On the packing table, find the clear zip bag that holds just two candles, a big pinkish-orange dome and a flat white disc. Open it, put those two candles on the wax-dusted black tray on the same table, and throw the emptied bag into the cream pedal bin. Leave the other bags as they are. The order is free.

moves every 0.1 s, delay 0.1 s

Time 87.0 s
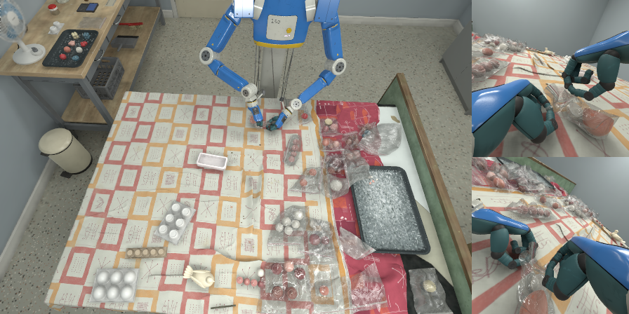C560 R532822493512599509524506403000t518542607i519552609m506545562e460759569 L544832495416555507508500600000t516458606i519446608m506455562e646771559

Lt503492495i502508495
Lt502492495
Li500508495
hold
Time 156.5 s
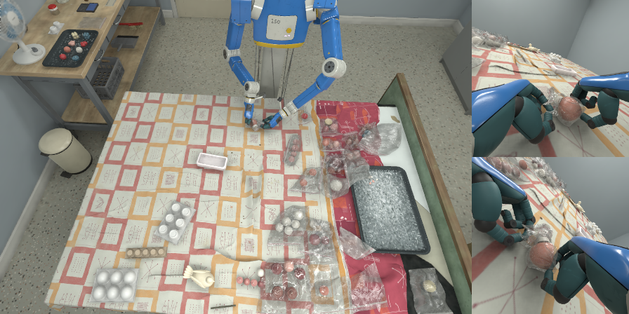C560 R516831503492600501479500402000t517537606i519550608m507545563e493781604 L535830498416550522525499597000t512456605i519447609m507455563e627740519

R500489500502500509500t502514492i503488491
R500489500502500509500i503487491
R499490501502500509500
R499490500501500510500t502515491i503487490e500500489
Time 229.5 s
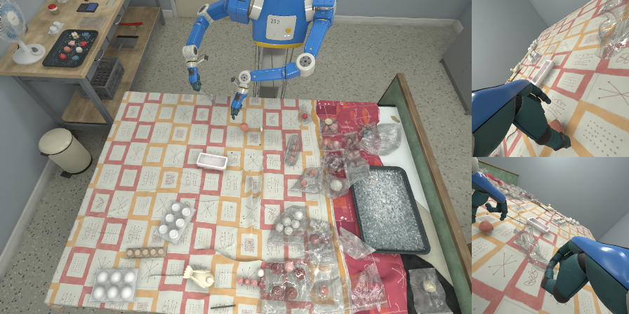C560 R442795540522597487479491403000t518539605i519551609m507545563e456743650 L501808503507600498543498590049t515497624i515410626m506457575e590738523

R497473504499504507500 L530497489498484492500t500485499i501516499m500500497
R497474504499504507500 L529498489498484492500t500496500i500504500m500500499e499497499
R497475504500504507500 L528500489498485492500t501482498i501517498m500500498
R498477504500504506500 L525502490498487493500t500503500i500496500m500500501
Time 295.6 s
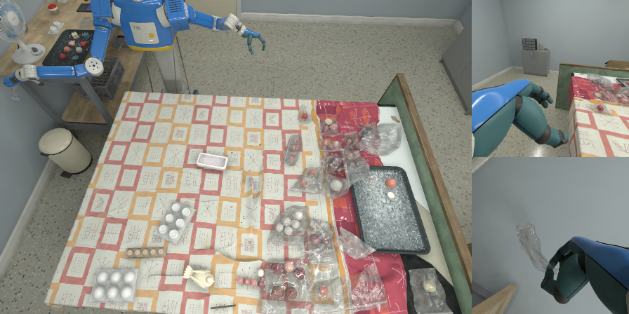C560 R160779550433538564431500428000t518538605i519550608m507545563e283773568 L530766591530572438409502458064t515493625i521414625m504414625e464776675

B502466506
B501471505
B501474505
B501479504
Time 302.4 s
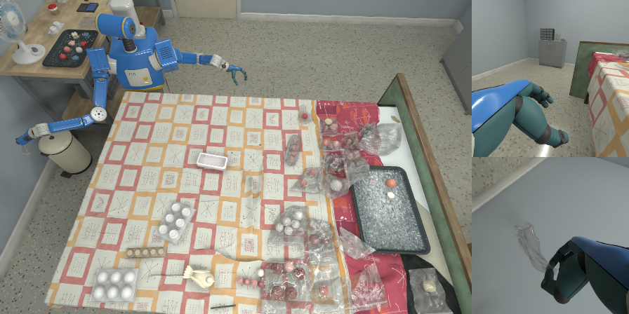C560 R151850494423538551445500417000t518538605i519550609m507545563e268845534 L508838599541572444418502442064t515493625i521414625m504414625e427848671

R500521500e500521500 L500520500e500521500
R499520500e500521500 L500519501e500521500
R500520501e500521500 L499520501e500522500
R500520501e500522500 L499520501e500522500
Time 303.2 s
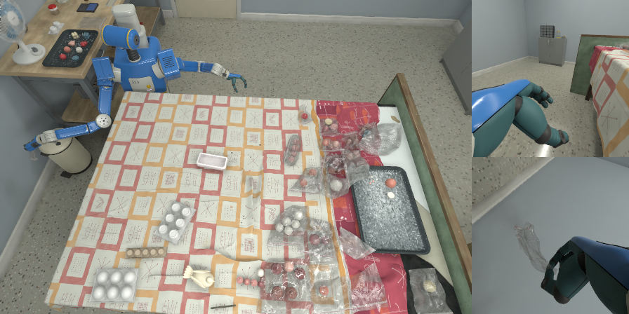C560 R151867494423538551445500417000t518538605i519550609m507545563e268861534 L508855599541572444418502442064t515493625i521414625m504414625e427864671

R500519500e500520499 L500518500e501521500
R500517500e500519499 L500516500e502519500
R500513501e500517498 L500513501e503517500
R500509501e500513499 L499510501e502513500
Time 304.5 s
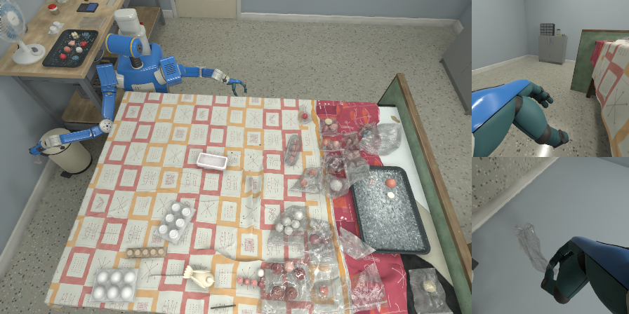C560 R151879494423538551445500417000t518538605i519550609m507545563e269875533 L508867599541572444418502442064t515493625i521414625m504414625e428878671

R500522500e500522501 L500521501e499521500
R500526500e499524502 L499526500e497524500
R500524501e500523501 L499524500e498523500
R500520501e500521500 L500520501e500521500
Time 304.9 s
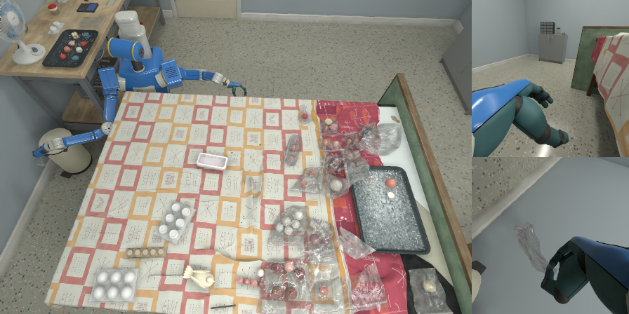C560 R151888494423538551445500417000t518538605i519550609m507545563e268882534 L508876599541573444418502442064t515493625i521414625m504414625e427885671

R499520501e500521500 L500519501e501521500
R499520500e499521500 L500520501e500522500
R500520500e500521500 L500520500e500522500
R500520500e500521500 L500520500e500521500
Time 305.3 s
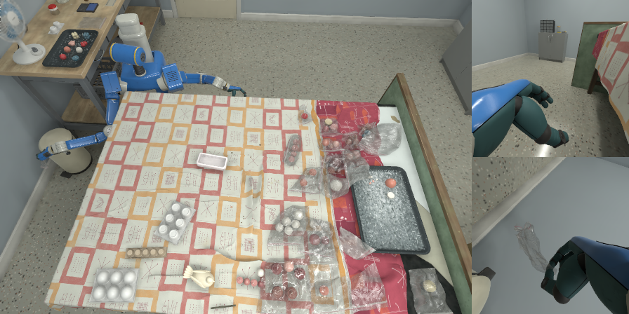C560 R151898494423538551445500417000t518538605i519550609m507545563e268893534 L508886599541572444418502442064t515493625i521414625m504414625e427896671

R500520501e500521500 L500520500e500521500
R499520501e500521500 L500519501e500521500
R500520501e500521500 L500519501e500521500
R500519500e500521500 L499519501e501520500
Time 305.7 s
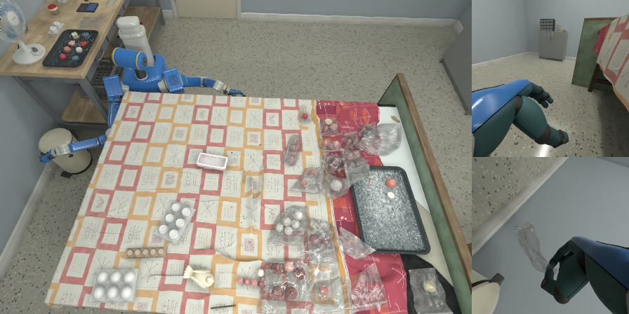C560 R151906494423538551445500417000t518538605i519550609m507545563e268900534 L508894599541572444418502442064t515493625i521414625m504414625e427903671

R500520500e500522500 L499520500e500521500
R500519500e500521500 L500519500e501521500
R500515501e500519498 L500514500e503518500
R500508501e501512498 L500507501e503512500
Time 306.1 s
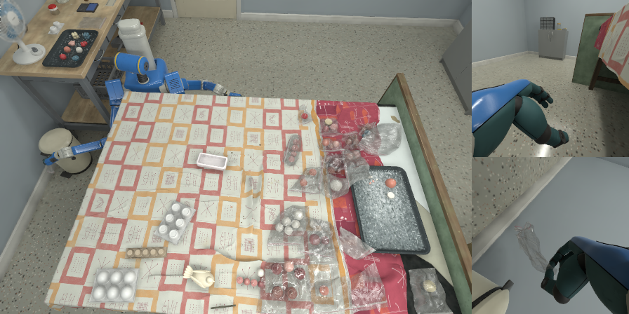C560 R151916494423538551445500417000t518538605i519550609m507545563e268911534 L508903599541572444418502442064t515493625i521414625m504414625e427913671

hold
hold
hold
hold
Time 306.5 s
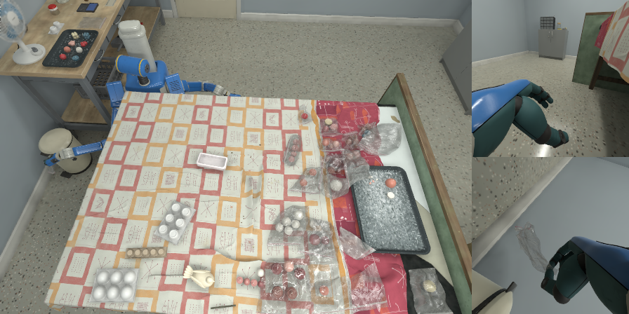C560 R151917494423538551445500417000t518538605i519550609m507545563e269912533 L508904599541572444418502442064t515493625i521414625m504414625e428915671

hold
hold
R490509500501498501500
R481519500501497502500
R477525502501496503500 L499499500
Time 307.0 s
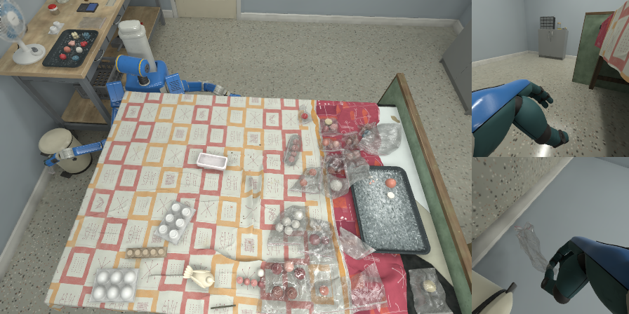C560 R150918494422537550446500416000t518538605i519550609m507545563e267912534 L508905599541572444418502442064t515493625i521414625m504414625e428915670

R477524501501496503500
R477523501501496503500
R477523501501495503500
R477523501502495502500
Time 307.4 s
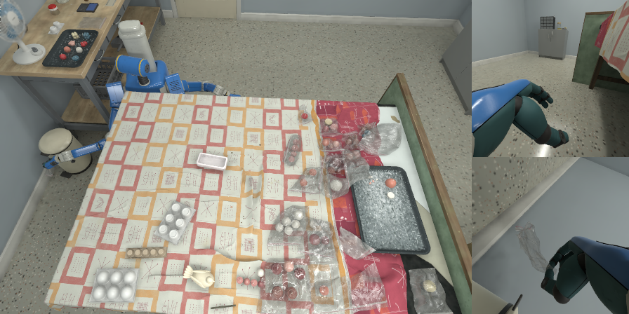C560 R139930494418532547451499413000t518538605i519550609m507545563e256918540 L508905599541572444418502442064t515493625i521414625m504414625e428915671

R477524501502496502500
R478523501501496503500
R478523502501496503500
R481517503501497502500
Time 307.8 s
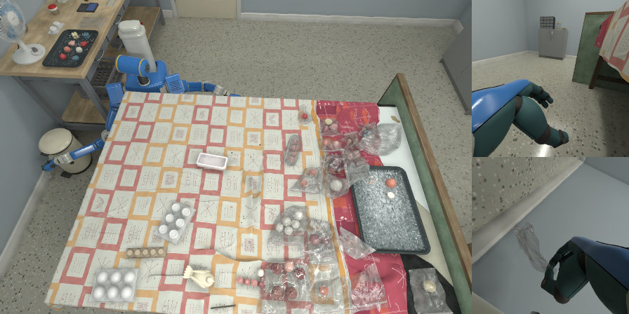C560 R131939494414528543455500411000t518538605i519550609m507545563e248919544 L508905599541572444418502442064t515493625i521414625m504414625e428915671

R484511506
R488505507500500501500
R490501509500502501500
R492499510500503500500
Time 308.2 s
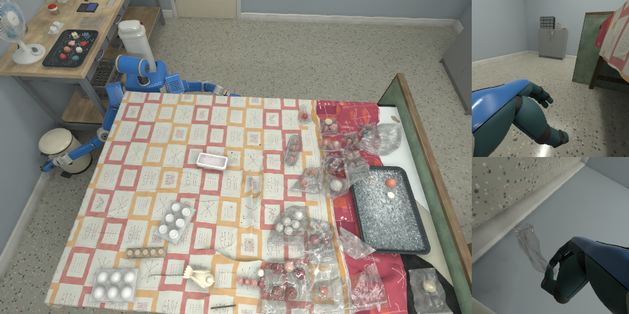C560 R124944497413526542457500410000t518538605i519550609m507545563e240919549 L508905599541572444418502442064t515493625i521414625m504414625e428915671

R492499511500503500500
R492500510500503500500
R492499510500503500500
R491498510500503501500
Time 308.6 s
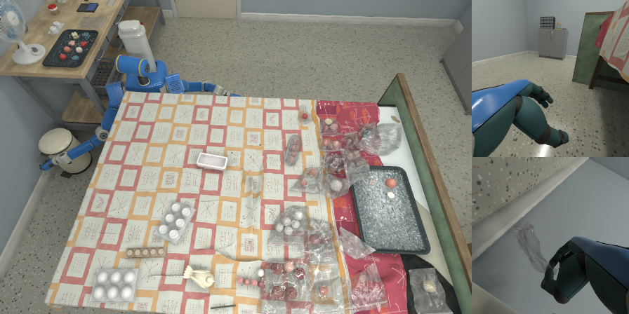C560 R120945501415525546453500412000t518538605i519550609m507545563e237918550 L508905599541572444418502442064t515493625i521414625m504414625e428915670

R492499511500503501500
R492500511500503500500
R492499510500503500500
R495499506i504482484
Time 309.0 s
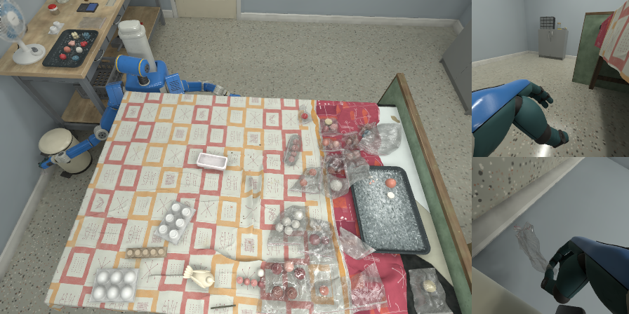C560 R117945506417524550448500414000t518538605i519550609m507545563e233917552 L508905599541572444418502442064t515493625i521414625m504414625e428915671

hold
R500498500
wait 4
R500498499
hold
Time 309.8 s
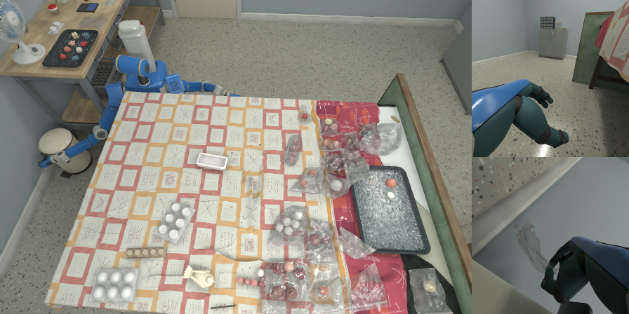C560 R116945507417524551448500415000t518538605i519550608m507545563e233917552 L508905599541572444418502442064t515493625i521414625m504414625e428915671

hold
hold
R500495503500500501500
R500490505500501501500
R501486505501501501500e509502494
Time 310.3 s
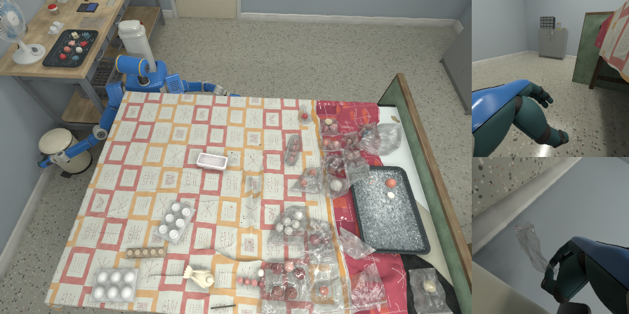C560 R116944507417524551448500415000t518538605i519550608m507545563e233917553 L508905599541572444418502442064t515493625i521414625m504414625e428915671

R501483504501501501500
R501480504
R500477503
R501475504499501500500t502516492i504484488
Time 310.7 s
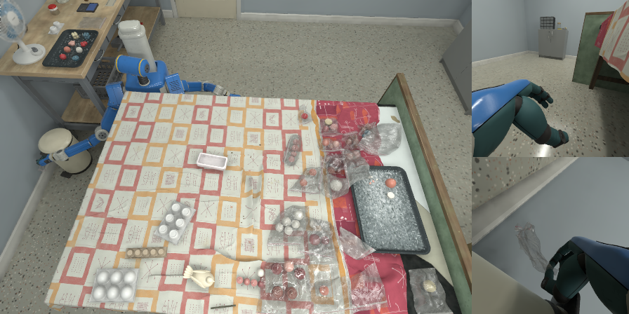C560 R116938509418522552447500415000t518538605i519550608m507545563e237918550 L508905599541572444418502442064t515493625i521414625m504414625e428915670

R502472506499502500500t501512495i502488491m500501499
R502471509500503500500t501511495
R502470509500503500500t502513493i503487489e510493488
R503470511500503500500t502515492i503485488e510491487
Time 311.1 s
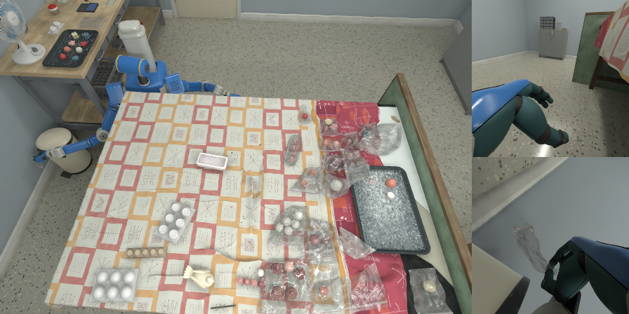C560 R117928511419523554445500417000t518538606i520551609m507546562e240916546 L508905599541572444418502442064t515493625i521414625m504414625e428915670

R504470512501504499500t502516490i503483486m500499501e509491489
R505471514502505498500t502518489i504482485
R505473515502505498500t503519488i505481484
R506473516502505497500
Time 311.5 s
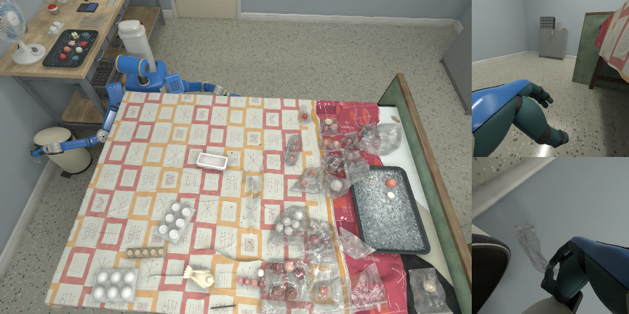C560 R119915517423523559439502420000t518538605i519551609m507545563e244912540 L508905599541572444418502442064t515493625i521414625m504414625e428915670

R507474517502505497500
R508474518503505496500i505481484
R508476519505504494500
R509477519507504492500
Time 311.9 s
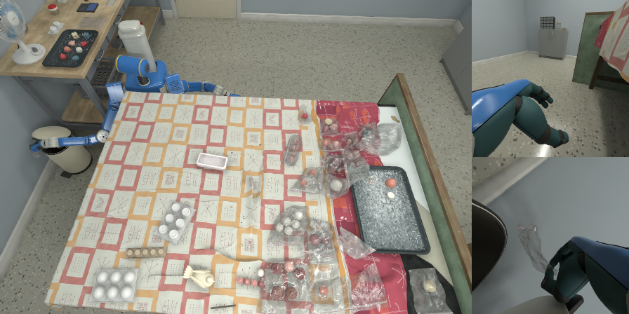C560 R122905524429524566434509425000t518538605i519551609m507545563e246908537 L508905599541572444418502442064t515493625i521414625m504414625e428915671

R511479520508503491500
R513480521508503490500e505484489
R513482522508503490500e504483489
R513483523508504489500
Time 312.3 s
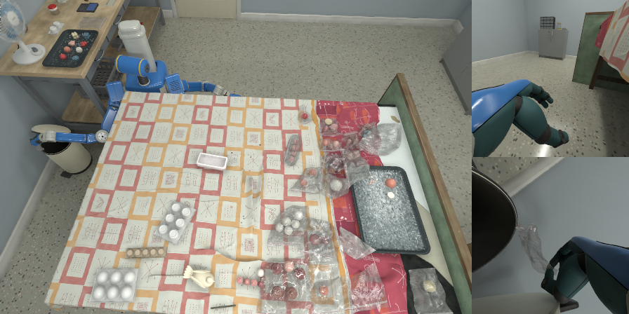C560 R127898532434526571434524429000t518538605i519551609m507545563e248903534 L508905599541572444418502442064t515493625i521414625m504414625e428915671

R513485523508503489500
R513486524508503489500t502517490i504483486
R513487523507503490500t502513493i504485489m500501499
R508491515504502493500t501509496i502489492
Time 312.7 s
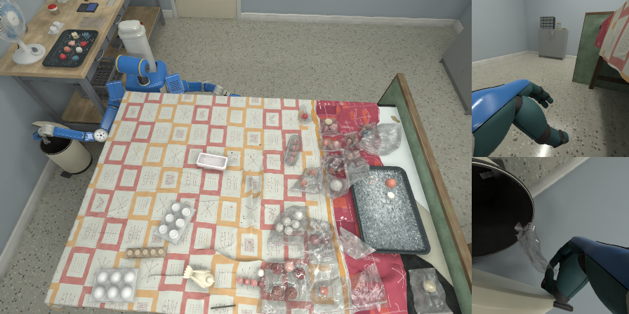C560 R133892541441527576436542436000t518538605i519551609m507545563e248897530 L508905599541572444418502442064t515493625i521414625m504414625e428915670

R503495505i502490492
hold
Rm500500501
hold
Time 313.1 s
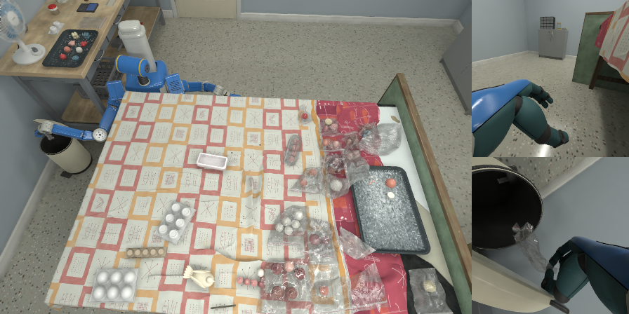C560 R135890545444528578438548438000t518538605i520551609m507546562e248895529 L508905599541572444418502442064t515493625i521414625m504414625e428915670

hold
Rt501508496m500499500
Rt500503498i500497495m500499503
Rt500495502i498508498m500498507
Rt500489501i498515499m500499507
Rt500488502i498515500
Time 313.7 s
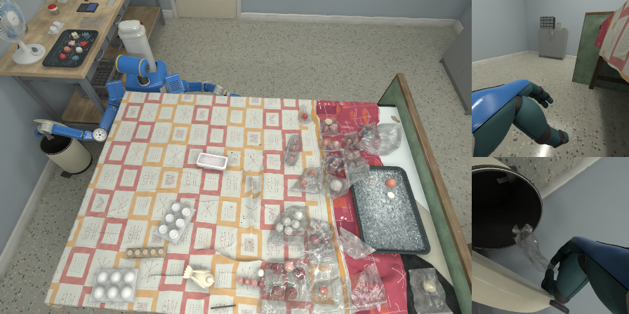C560 R135890544444528578438548438000t518537605i519555607m507544568e248895530 L508905599541572444418502442064t515493625i521414625m504414625e428915670

Rt500489501i499509500m500500502
Rt500493501i500503500m500500505
Rt500495500
hold
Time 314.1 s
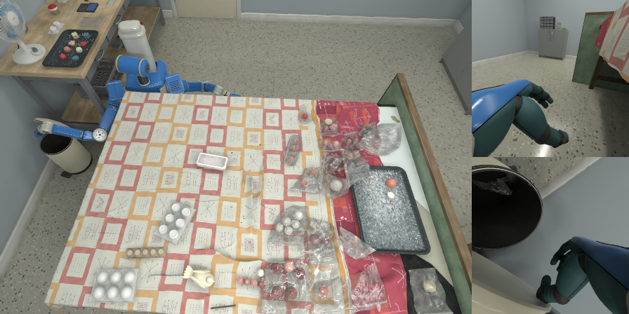C560 R135890544444528578438548438017t518524607i518568607m507543574e248895530 L508905599541572444418502442064t515493625i521414625m504414625e428915670

hold
Rt499500499
Rt499501499
Rt499502499
Rt500503500
Rt500502501
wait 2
R494504490497499505500
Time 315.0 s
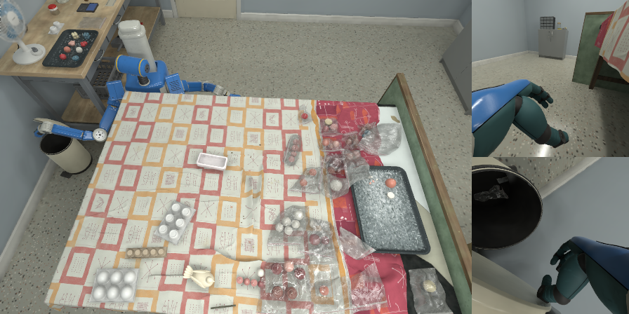C560 R135890544444528578438548438014t517526606i518568607m507544575e248895529 L508905599541572444418502442064t515493625i521414625m504414625e428915670

R488509480494498510500
R485513475492497512500
R484513475491496512500
R485515476491496512500
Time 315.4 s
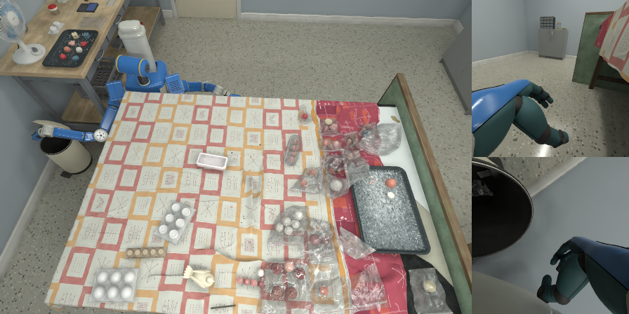C560 R130893538439527575434536434014t517526606i518568607m507544575e248899531 L508905599541572444418502442064t515493625i521414625m504414625e428915670

R486517477491496512500
R488518478491496511500
R488519479491496510500
R489522480493496508500
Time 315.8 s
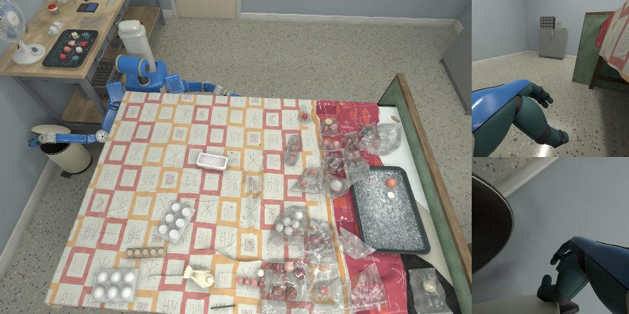C560 R124900527431525568433516427014t517526606i518568607m507544575e247906536 L508905599541572444418502442064t515493625i521414625m504414625e428915670

R491524481495495506500t501501500
R493525482496494504500e496509508
R493525483497494503500e495507507
R494525484498494502500
